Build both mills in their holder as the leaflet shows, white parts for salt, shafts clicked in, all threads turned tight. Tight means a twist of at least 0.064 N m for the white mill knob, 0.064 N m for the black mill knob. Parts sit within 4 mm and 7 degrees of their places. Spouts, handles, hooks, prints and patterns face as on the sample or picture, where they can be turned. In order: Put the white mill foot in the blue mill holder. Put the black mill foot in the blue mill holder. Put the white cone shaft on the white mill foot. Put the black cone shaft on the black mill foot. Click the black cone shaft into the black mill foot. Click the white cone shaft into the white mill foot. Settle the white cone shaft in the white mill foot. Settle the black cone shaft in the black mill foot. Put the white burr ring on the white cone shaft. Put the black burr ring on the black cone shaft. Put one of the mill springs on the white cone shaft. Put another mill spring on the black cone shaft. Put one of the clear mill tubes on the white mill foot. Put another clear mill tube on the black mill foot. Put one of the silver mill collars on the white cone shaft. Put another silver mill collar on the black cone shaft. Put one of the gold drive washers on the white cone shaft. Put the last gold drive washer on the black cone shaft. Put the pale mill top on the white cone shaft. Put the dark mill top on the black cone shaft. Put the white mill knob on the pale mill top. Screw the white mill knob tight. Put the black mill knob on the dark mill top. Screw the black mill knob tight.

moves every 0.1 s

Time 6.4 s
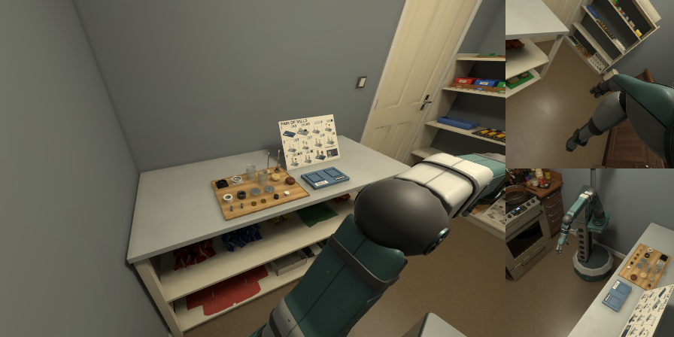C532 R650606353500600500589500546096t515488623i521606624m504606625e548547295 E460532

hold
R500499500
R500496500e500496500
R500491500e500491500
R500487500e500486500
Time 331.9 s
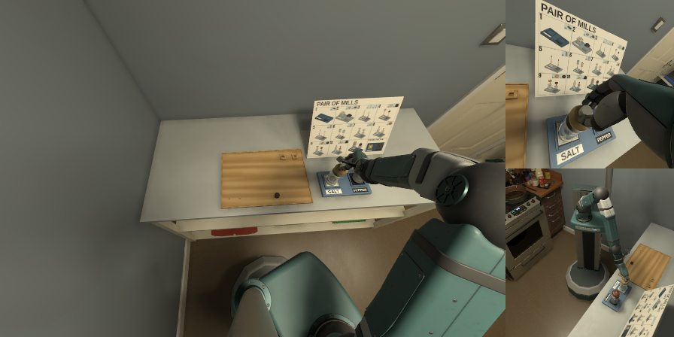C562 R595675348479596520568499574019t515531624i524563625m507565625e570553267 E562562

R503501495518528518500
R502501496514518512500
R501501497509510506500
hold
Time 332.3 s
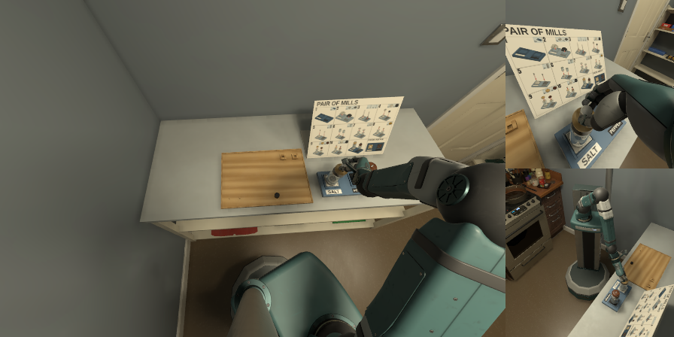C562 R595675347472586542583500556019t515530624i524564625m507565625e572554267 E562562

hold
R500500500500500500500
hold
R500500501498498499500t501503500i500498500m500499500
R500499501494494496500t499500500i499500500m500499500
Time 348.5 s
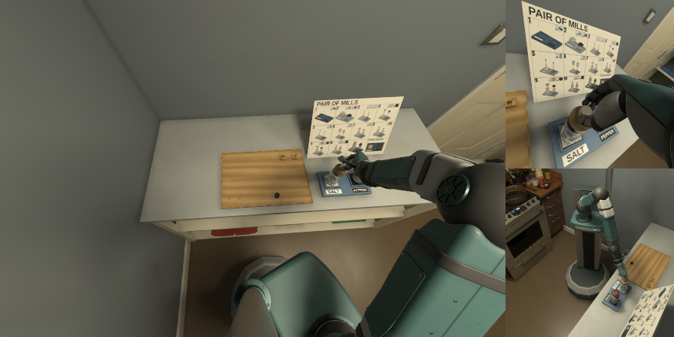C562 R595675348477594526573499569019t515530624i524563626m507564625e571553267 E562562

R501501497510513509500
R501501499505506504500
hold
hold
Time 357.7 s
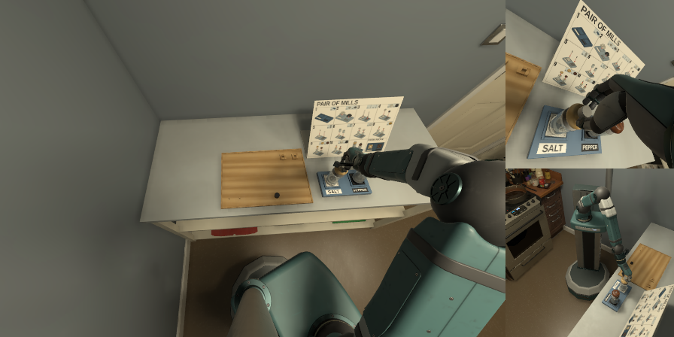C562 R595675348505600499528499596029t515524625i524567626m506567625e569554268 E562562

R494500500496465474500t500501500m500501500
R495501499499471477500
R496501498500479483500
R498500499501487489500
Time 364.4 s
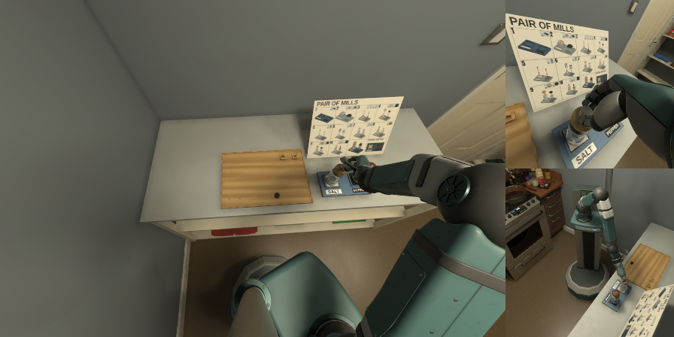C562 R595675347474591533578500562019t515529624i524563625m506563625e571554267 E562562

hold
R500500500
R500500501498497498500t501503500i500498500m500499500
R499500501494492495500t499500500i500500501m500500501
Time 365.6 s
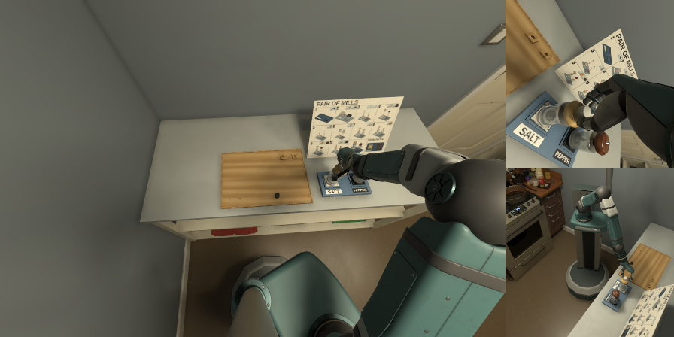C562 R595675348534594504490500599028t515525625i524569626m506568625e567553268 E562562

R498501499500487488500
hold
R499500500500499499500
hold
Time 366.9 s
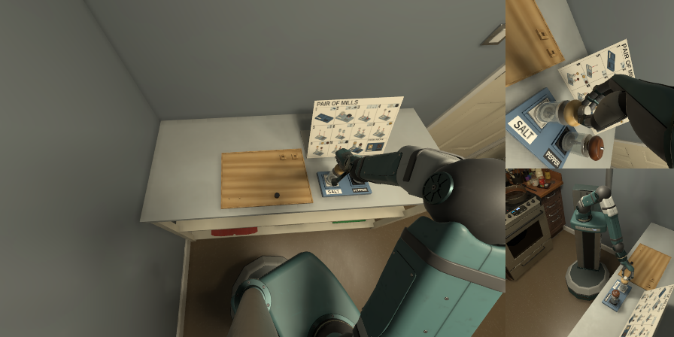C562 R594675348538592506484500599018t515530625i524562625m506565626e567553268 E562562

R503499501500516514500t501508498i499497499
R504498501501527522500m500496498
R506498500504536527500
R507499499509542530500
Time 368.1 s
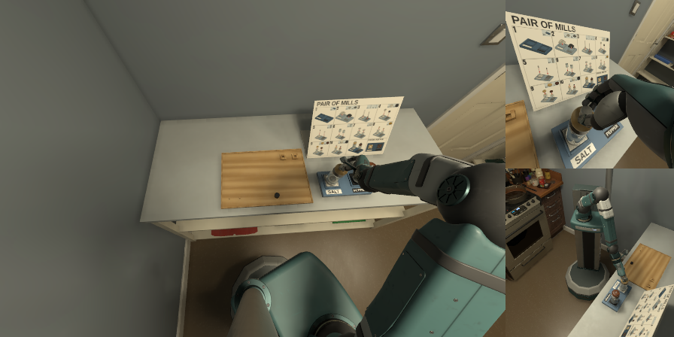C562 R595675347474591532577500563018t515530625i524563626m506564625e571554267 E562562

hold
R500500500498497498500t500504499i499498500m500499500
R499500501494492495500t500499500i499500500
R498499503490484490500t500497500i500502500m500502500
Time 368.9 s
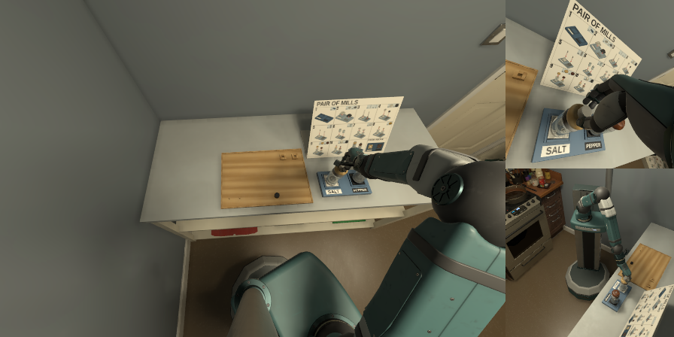C562 R595675348501600501534499594030t515524625i524569626m506569625e569554268 E562562

R494500500493459470500
R495501499497467475500
R496501499500478482500
R498500499501487489500
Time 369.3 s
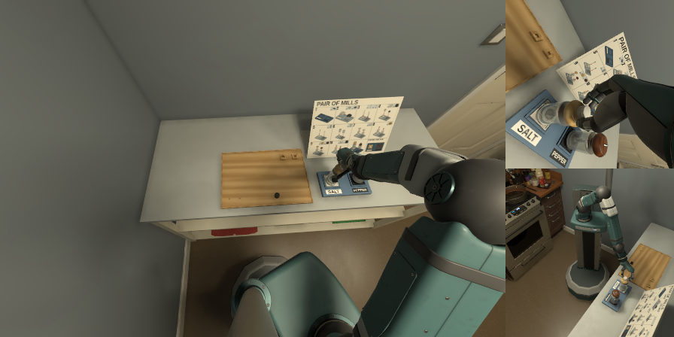C562 R595675348536593504487500599030t515524625i524569626m506569625e567553269 E562562

R499500499
hold
hold
R500500500500500500500t500508500i500494500m500495500
hold
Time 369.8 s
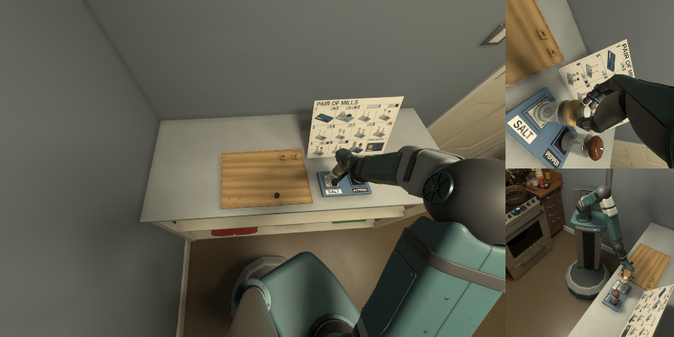C562 R594675348540592507482501598028t515525625i524568626m506568625e567553268 E562562

Ri500493500m500495500
Rt500502499i500493499m500495499
Rt500504499i500498500m500499500
Rt501508498i499497499m500498499
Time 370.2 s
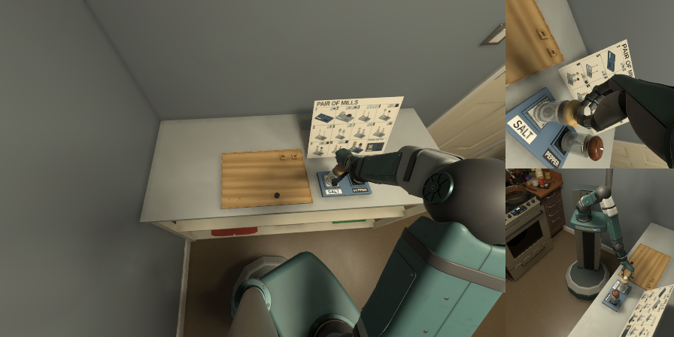C562 R594675348540592507482501598020t515528625i524562626m506564626e567553268 E562562

R500500500500503503500t501510498
R501499501500508507500
R503499501500517514500t501508498m500497499
R505498501501527522500
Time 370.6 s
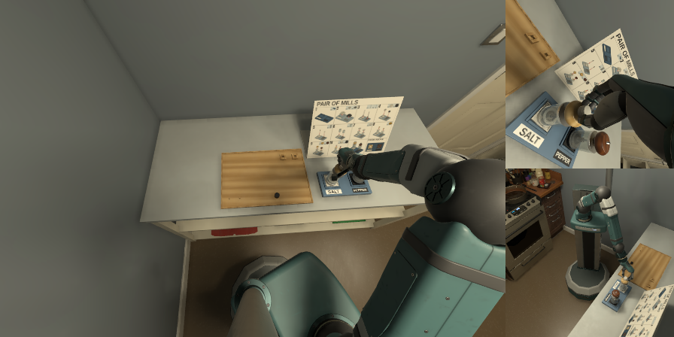C562 R595675348526597501500499600019t515530625i524563626m506565625e567553268 E562562

R506498500504536527500
R506499499508542530500
R505500498513543529500
R505500496516541526500
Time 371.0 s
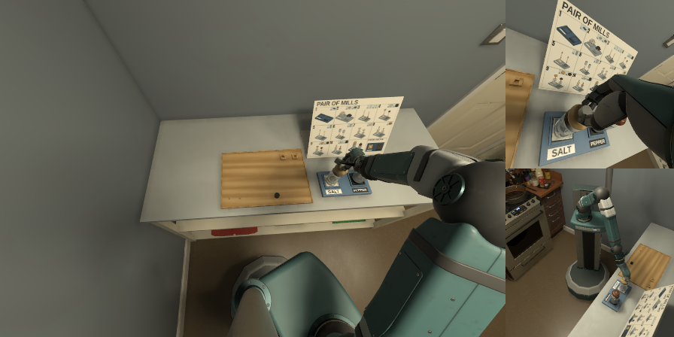C562 R595675348486598511556499583018t515531625i524563626m506565625e570554268 E562562

R504501495516532521500
R502501496513522514500t501506499
R501500498509513508500t501505499m500498499
R501500499
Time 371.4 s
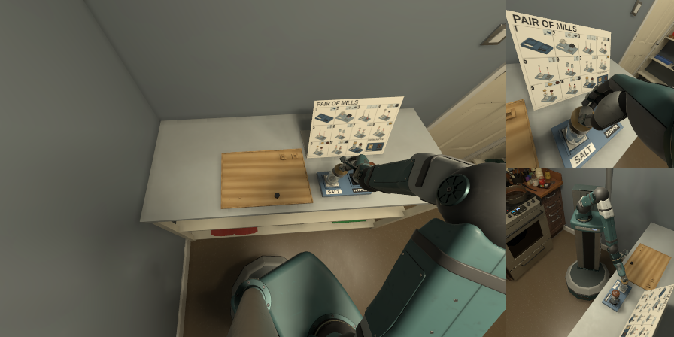C562 R595675348474591532577500563018t515530625i524563626m506564625e571554267 E562562

hold
hold
hold
R500499501496495497500t501503500i500498500m500499500
R499499502492489493500t499500500i500499500m500500501
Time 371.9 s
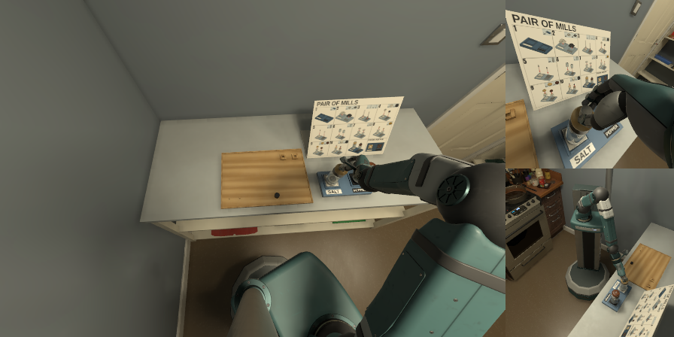C562 R595675348475592529576500565019t515530625i524563626m506564625e571554267 E562562

R498499503487479486500t500498500i500502500m500502500
R497499504484469480500t499496500i500505500m500505500
R496499504484461475500t500494499i500507499m500507499
R494500503487457472500m500503500
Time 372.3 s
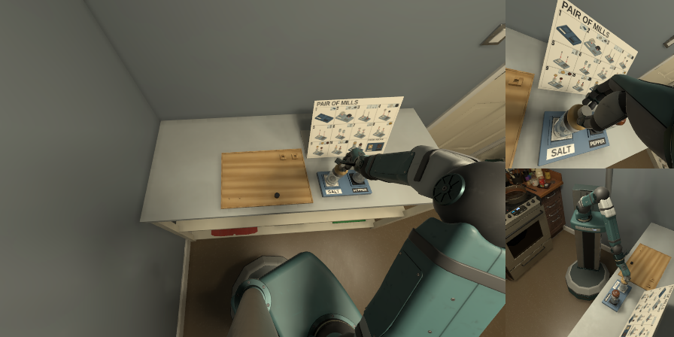C562 R595675348495600503543499590027t515526625i524567626m506569625e570554268 E562562

R494500501492459471500t500498499i500502499
R494500499496463472500
R495501499498473478500t500501500m500499500
R497501499500483485500
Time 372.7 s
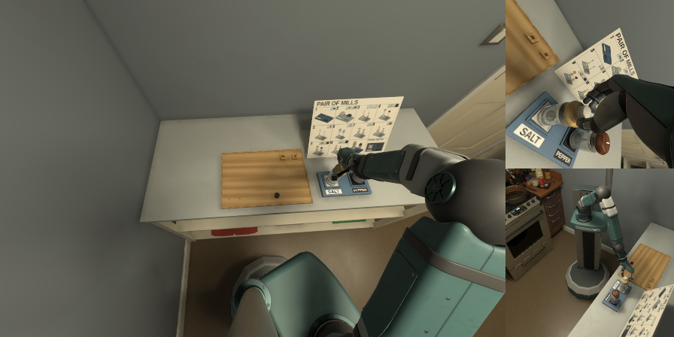C562 R595675348532595503491500600030t515524624i524569625m506569625e567553268 E562562

R499501499500492493500
R499500499500497498500
hold
hold
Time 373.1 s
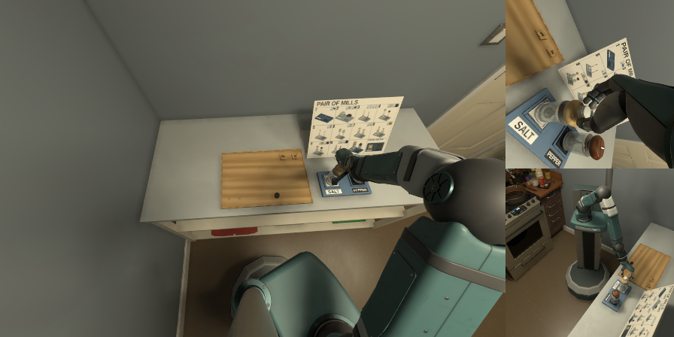C562 R594675348538592506484500599030t515524624i524569625m506569625e567553268 E562562

Rt500505500i500496500m500495500
hold
Rm500495500
Rt500504500i500496500m500495500
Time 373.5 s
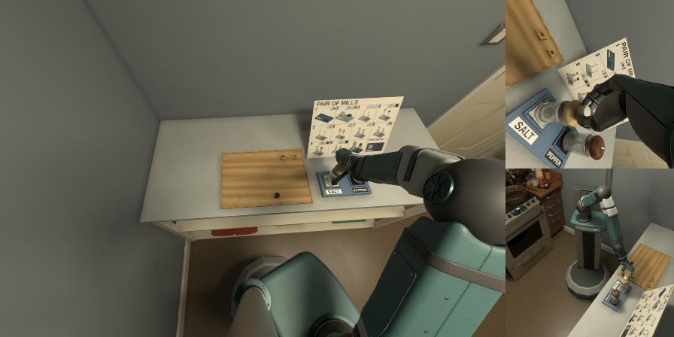C562 R594675348538592506484500599022t515528625i524566625m506565625e567553268 E562562

Rt500499500i500496500m500500499
Rm500501500
Ri500496501
Ri500498500
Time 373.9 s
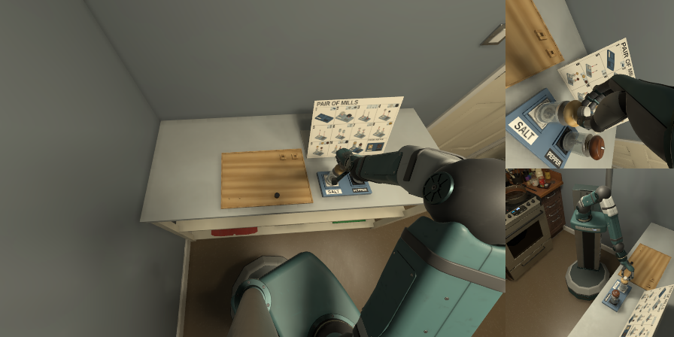C562 R594675348538592506484500599022t515527625i524562626m507565625e567553268 E562562

Rt500505499i499499499m500498499
Rt500506499
R501500500500501501500i499499499
R501499500500505504500i500498500m500498500
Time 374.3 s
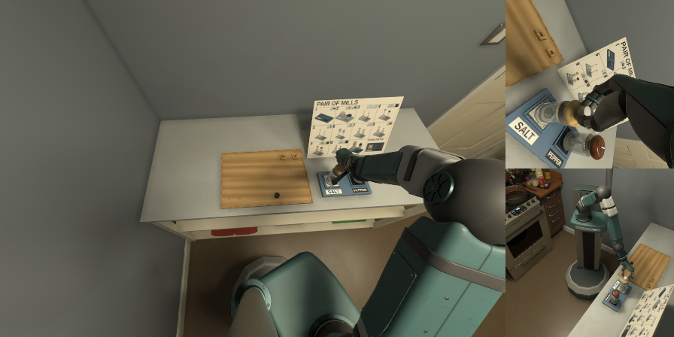C562 R594675348537593505485500599020t515529624i524563625m507565625e567553269 E562562

R502499501500511510500
R504499501500521517500
R505499501502531524500
R506499500506538528500
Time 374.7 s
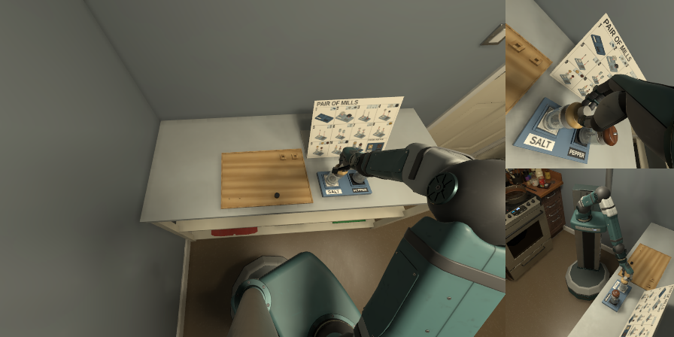C562 R595675348511599498520499598019t514529624i524562625m507564625e568554268 E562562

R506499498511542529500
R505500496514541527500t501504499
R504501495516536523500t501505499i499498499m500497499
R503501496514526517500t501504499
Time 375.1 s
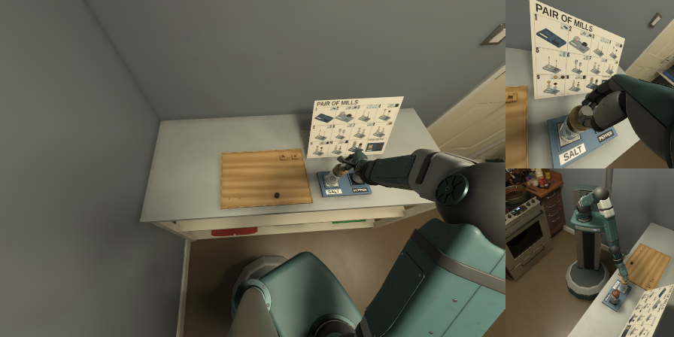C562 R595675348478595521569500572019t514529624i524562625m507564625e571553267 E562562

R502501497510517510500
R501500498506508505500
hold
hold
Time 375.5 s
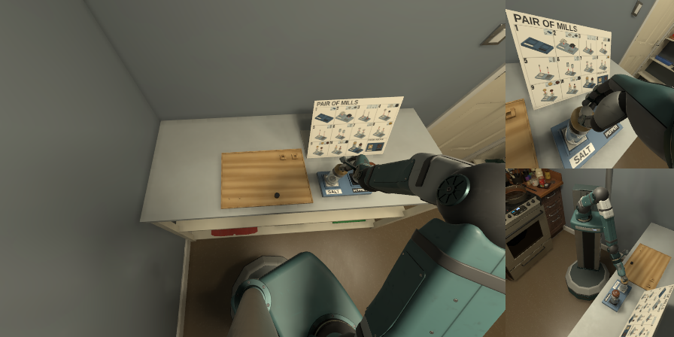C562 R595675347475592530576499565019t515529624i524562625m507564625e571554267 E562562

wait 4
R501499499
hold
hold
R500500500
R500500500499499500500t501503500m500499500
R500500501496495497500t500501500i500499500
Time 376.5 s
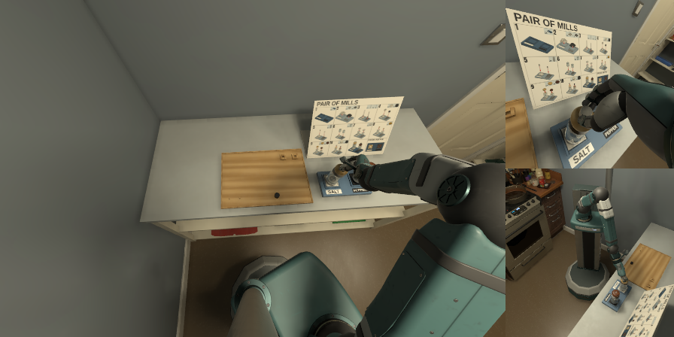C562 R596675347475592529576500565019t515529624i523562625m507564625e571554267 E562562

R500499502493489493500t500499500i500501500m500501500
R498499503489480487500t500497500i500504500m500503500
R497499503485471481500t499496500i500504500m500505500
R496499503485463476500
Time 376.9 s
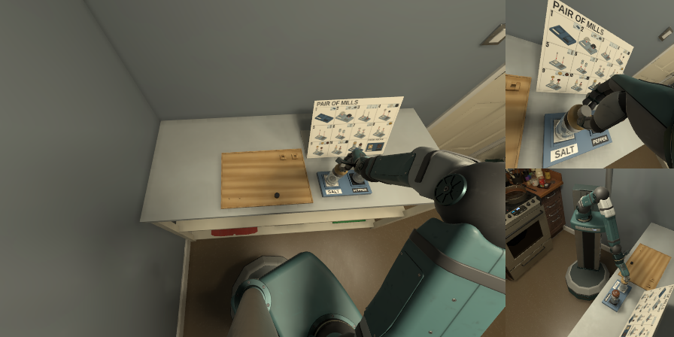C562 R595675348491599506549499587026t515526625i524566625m507567625e570554267 E562562

R494499503487459473500t500499500i500503500
R494500501491460472500
R494500500495464473500
R495501499498474479500
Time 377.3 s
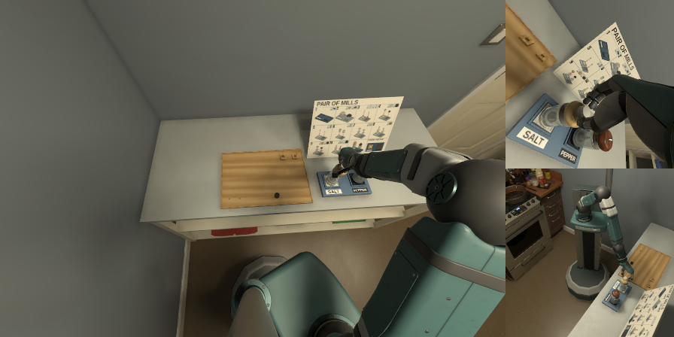C562 R595675348529596501496500600029t515525625i524568625m507569625e568553268 E562562

R497501499500483486500
R499500499501492493500
hold
R500500500500500500500
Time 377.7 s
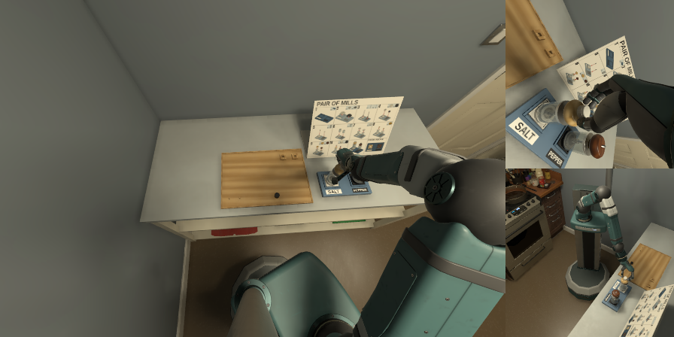C562 R595675348537593505486500599029t515525625i524568625m507569625e567553268 E562562

hold
Rt501506500i500495500m500495500
hold
Rt500506500i500495500m500495500
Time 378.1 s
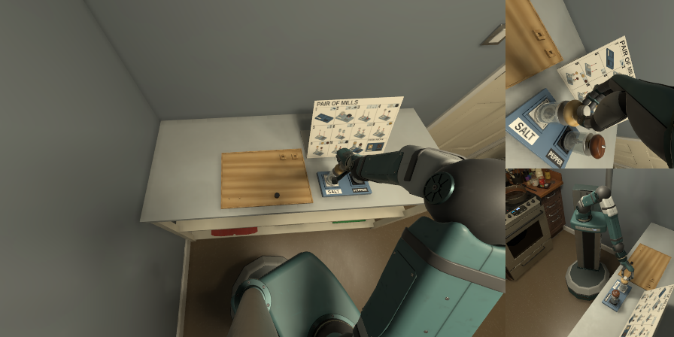C562 R595675348537593505486500599021t515529625i524564625m507565625e567553268 E562562

Rt500500499i500495500m500495500
Rt500499500i500497500m500499500
Rt501506499i500499500m500498499
R500500499500501501500t501509498i500499499
R501500500499505504500m500498499
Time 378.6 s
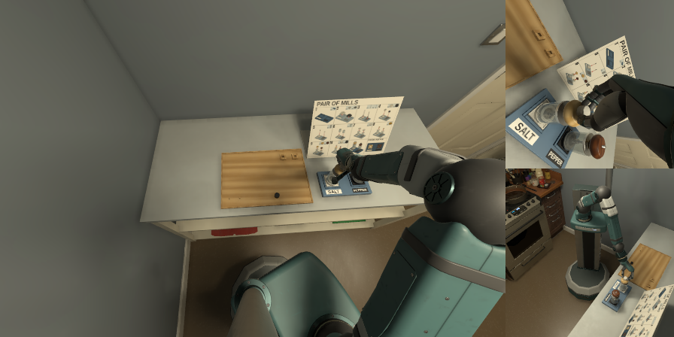C562 R595675348536593505486500599020t515529625i524563626m507564625e567553268 E562562

R502499501499511509500i499497499m500497499
R503499501501521517500
R504498501503530523500
R506499499506537526500
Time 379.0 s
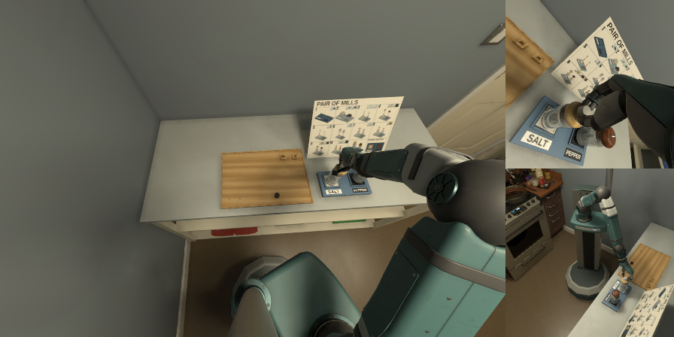C562 R595675348515599498515499599019t515530624i523563625m507564625e568553268 E562562

R506499498510540527500
R505500497514539525500
R504500496515535522500
R503501496513525516500
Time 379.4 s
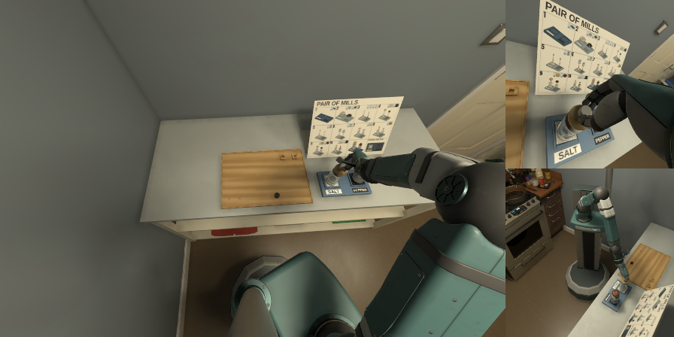C562 R595675348481597517564499576019t515530624i524563626m507564625e571553267 E562562

R502500497510516510500
R501500498505508505500
R500500500502503502500
R500500500
